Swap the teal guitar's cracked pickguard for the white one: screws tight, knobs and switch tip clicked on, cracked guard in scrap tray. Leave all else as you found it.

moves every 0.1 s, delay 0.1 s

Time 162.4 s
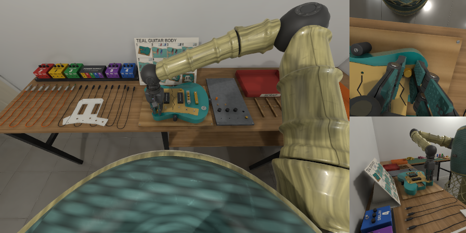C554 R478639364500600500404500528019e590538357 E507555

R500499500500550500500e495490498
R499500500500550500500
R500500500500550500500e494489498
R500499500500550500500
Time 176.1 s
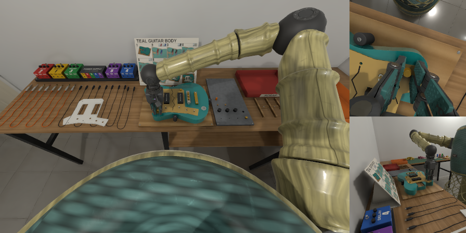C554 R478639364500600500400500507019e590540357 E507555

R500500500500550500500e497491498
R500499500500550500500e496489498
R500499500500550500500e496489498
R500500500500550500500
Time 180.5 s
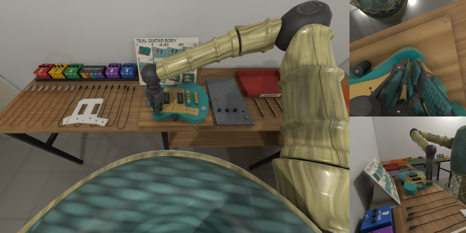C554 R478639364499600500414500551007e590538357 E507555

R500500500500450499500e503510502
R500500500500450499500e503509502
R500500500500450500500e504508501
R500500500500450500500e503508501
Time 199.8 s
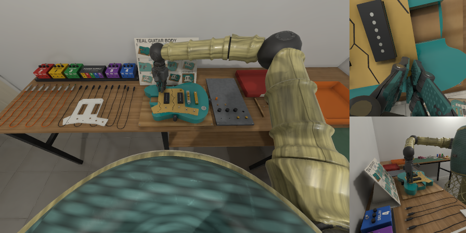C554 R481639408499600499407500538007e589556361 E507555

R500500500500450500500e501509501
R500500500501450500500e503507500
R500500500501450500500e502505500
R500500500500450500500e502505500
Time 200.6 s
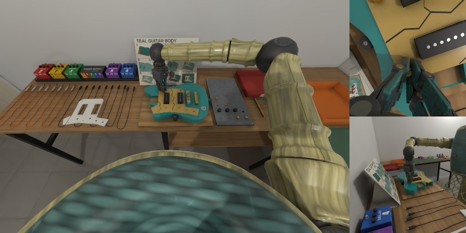C554 R481639408499600500441499419007e590560361 E507555

hold
R500500500500500500510
R500500500500500500507
hold
hold
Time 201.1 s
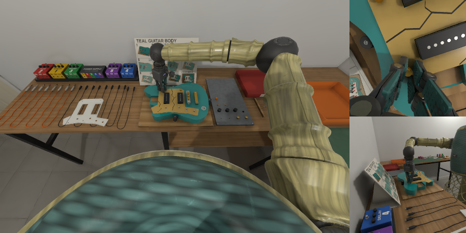C554 R481639408499600500442499419015e590560361 E507555

R500497499500510500500e500500500
R500492499500530500500e499496500
R500490500500545500500e500491499
R499493500500549500500e499490499
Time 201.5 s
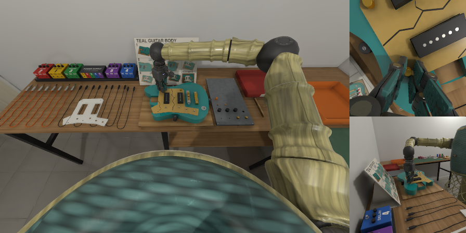C554 R481638408499600500426499433015e590559361 E507555

R499498500500550500500e497493500
R500500500500550500500e499492499
R501500500500550500500e497493500
R500499499500550500500e497494500
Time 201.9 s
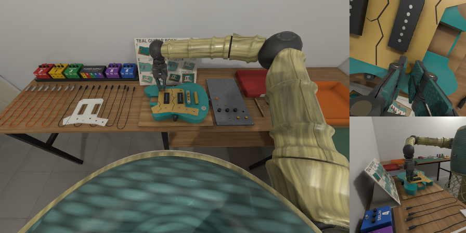C554 R481636408499600500400499502015e590555361 E507555

R499499500500550500500
R499500500500550500500e498492499
R500500500500550500500e499493499
R500500499500550500500e499493499
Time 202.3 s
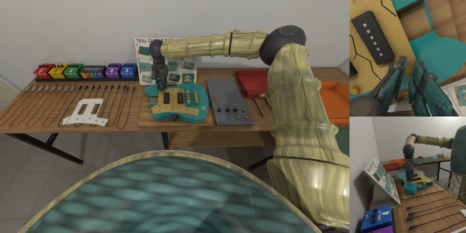C554 R481636408499600500430500571015e589551360 E507555

R500499500500550500500
R499500500500550500500e496491499
R499499500500550500500
R500500499500550500500e496491499
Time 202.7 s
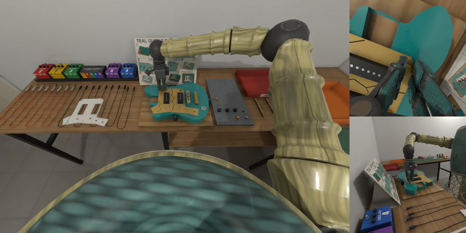C554 R481636408499600500499500600015e588547360 E507555

R501500500500550500500
R500500500500550500500e496490499
R500499500500550500500
R500500500500550500500e495489498
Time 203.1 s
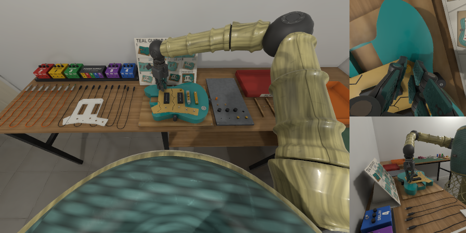C554 R481636408500600500569500572015e586543359 E507555

R500500500500550500500e495490498
R499500499500551500500e494488498
R500499500500552500500
R500499500500552500500e493485497
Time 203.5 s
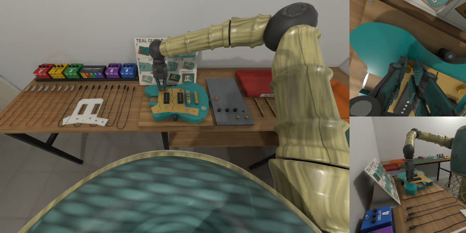C554 R481636408500600500600500504015e583537358 E507555

R500499500500552500500
R500500500500552500500e492485496
R500500499500552500500e492486496
R500501500500553500500
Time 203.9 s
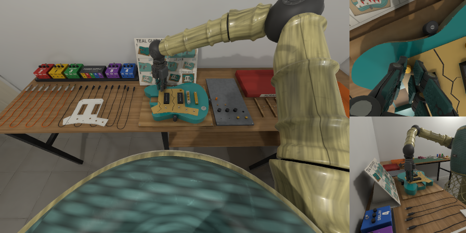C554 R481636408500600500572500431015e579530357 E507555

R500505500500552500500e487484496
R499510499500550500485e478478494
R500508500500533500500e478479494
R500501501
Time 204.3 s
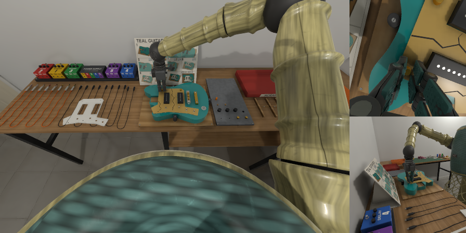C554 R481639407499600499502499400015e572522355 E507555

hold
R500500500500497500500
R500500499500479500500
R500500499500457500500e514515505
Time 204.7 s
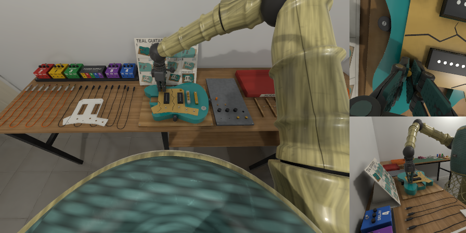C554 R481639408500600500493500400008e569520354 E507555

R500500500500448500500e518521506
R500500500500447500500
R500500500500447500500e515520505
R500500500500447500500
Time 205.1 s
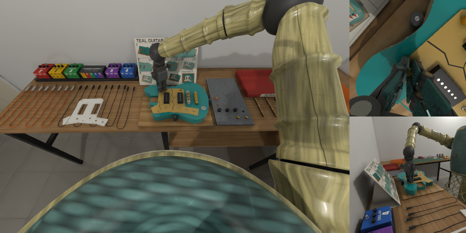C554 R481639408500600500560500420008e575526356 E507555

R500500500500447500500e512517504
R500500500500447500500e512518504
R500500500499448500500e511519504
R500500500499449500500
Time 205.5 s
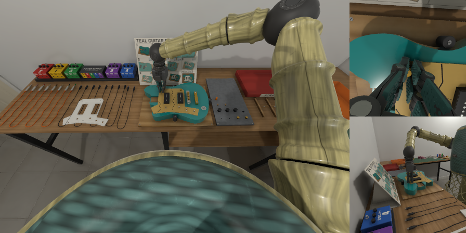C554 R481639408500600500599501488008e581534358 E507555

R500500500500449500500e507515503
R500500500500449500500e507516503
R500500500500450500500e506513502
R500500500500451500500e505512502
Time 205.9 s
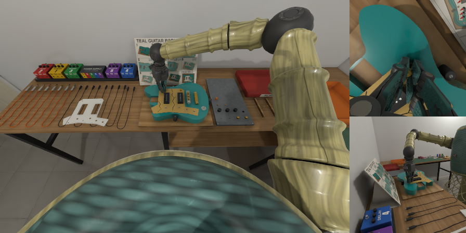C554 R481639408499600500579501562008e584541359 E507555

R500500500500450500500e505513502
R500500500500450500500e505510501
R500499500500450500500e504510501
R500499500500450500500e505511501
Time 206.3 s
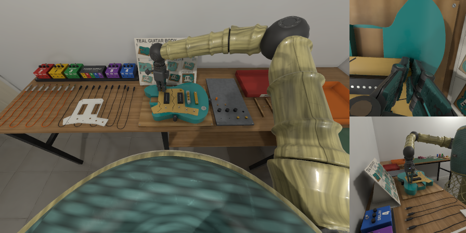C554 R481639408499600500514500599008e586546360 E507555

R500499500500450500500e504510501
R500500500500450499500e502508501
R500499500500450499500e502509501
R500499500500450500500
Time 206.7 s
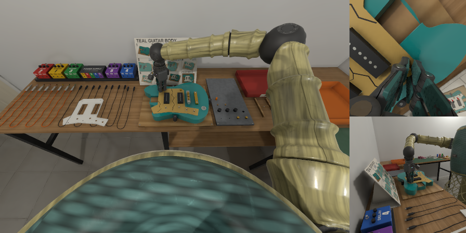C554 R481639408499600500441500581008e588551361 E507555

R500499500500450500500e504507500
R500499500500450500500e503510501
R500499500500450500500
R500499500500450500500e503507500
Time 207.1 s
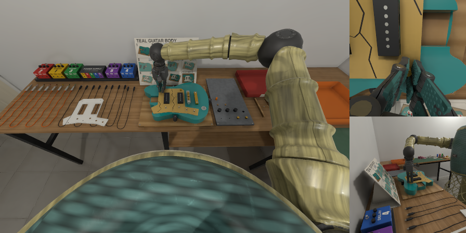C554 R481639408500600500402500518008e589555361 E507555

R500499500500449500500
R500499500500450500500e503507500
R500499500500450500500
R500499500500461500500e502505500
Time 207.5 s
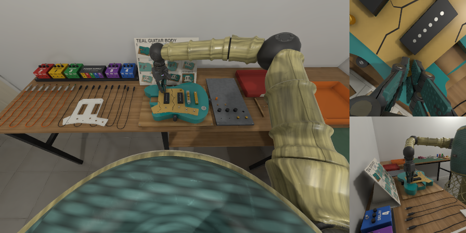C554 R481639408499600500417499444008e590557361 E507555

R500500500500482500500
R500500500500496500500
hold
hold
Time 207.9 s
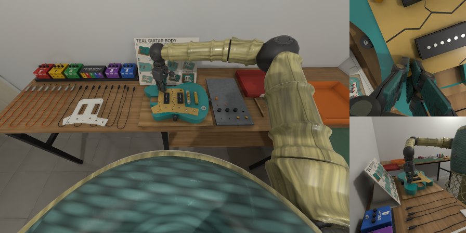C554 R481639408499600500442499419008e590559361 E507555

R500500500500500500510
R500500500500500500507
hold
hold
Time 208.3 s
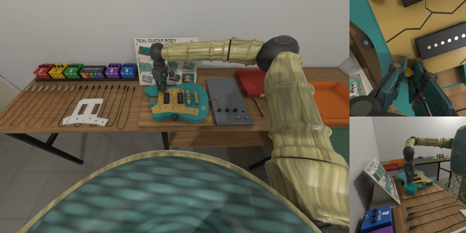C554 R481639408499600500442499419015e590559361 E507555

R500497499500512500500
R500492499500532500500e500491499
R500489500500546500500e499490499
R500493500500550500500e499491499
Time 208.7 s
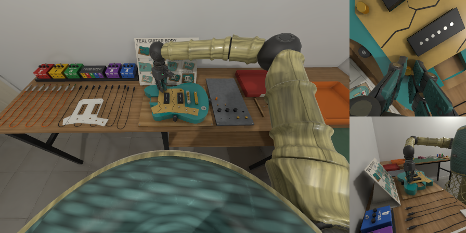C554 R481637408499600500419499441015e590557361 E507555

R500498500500550500500e499492499
R499500500500550500500
R499500500500550500500e496493500
R500499500500550500500
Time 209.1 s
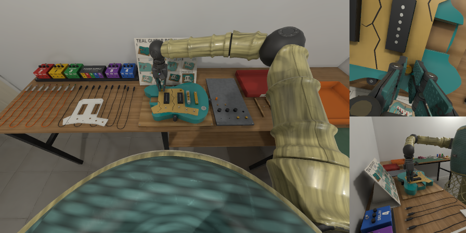C554 R481636408499600500401500515015e589552360 E507555

R500500500500549500500e498492499
R499499500500549500500e498493499
R499500499500550500500
R500500500500550500500e497490499
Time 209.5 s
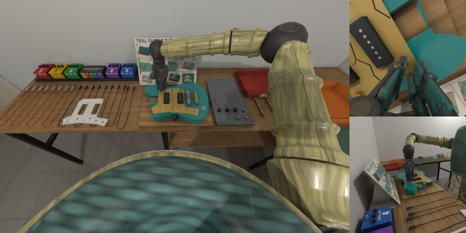C554 R481636408499600500438500579015e588549360 E507555

R500499500500550500500e497492499
R500500500500550500500e496491499
R500500500500550500500
R500499499500550500500e496488498
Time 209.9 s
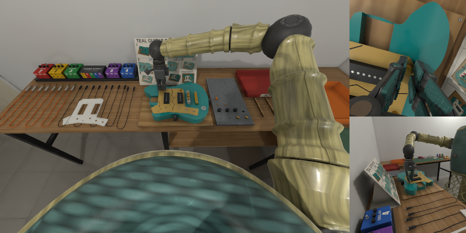C554 R481636408499600500510500599015e586545360 E507555

R500499499500551500500e496490498
R500500500500551500500e494488498
R500500500500552500500e493487498
R499500500500552500500
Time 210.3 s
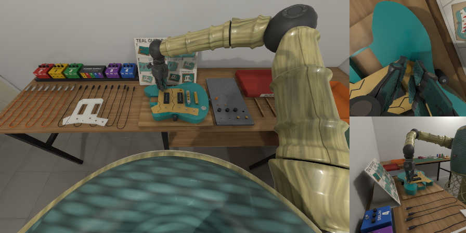C554 R481636408499600500577501563015e584539359 E507555

R499499500500552500500e492485497
R500499500500553500500e493486497
R500500500500552500500e492485497
R500500500500552500500e490483496
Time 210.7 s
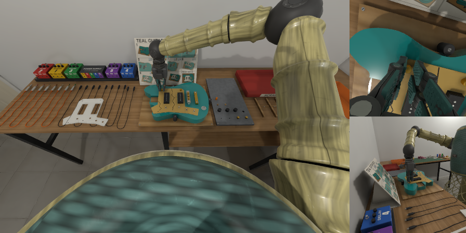C554 R481636408500600500599500488015e581533357 E507555

R500499499500552500500e490482495
R500499499500552500500e489482495
R500500500500553500500e487482495
R500502500500553500500e485483495
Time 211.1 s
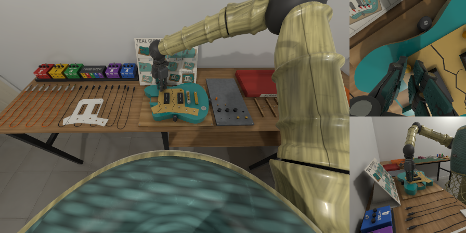C554 R481636408500600500560500420015e576525356 E507555

R499507500500552500500e477479493
R499509499500545500485e464470489
R500505500500526500500e473476490
Re490491496
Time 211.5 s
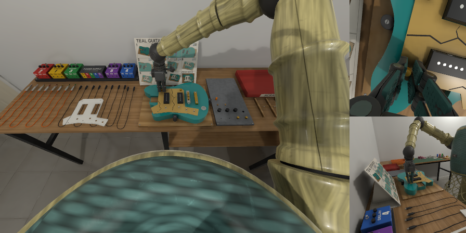C554 R481639408500600500494500400009e565515352 E507555

R500500499500501500500
R500500499500493500500
R500500499500471500500e514512505
R500500499500452500500e522521509
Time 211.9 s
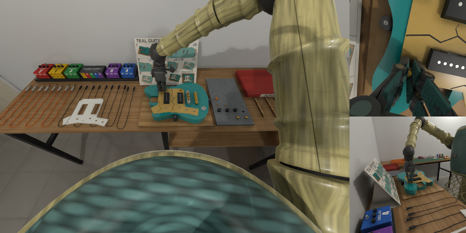C554 R481639408500600500501500400008e562513351 E507555

R500500500500445500500e523523509
R500500500500445500500
R500500500500445500500e519522507
R500500499499446500500
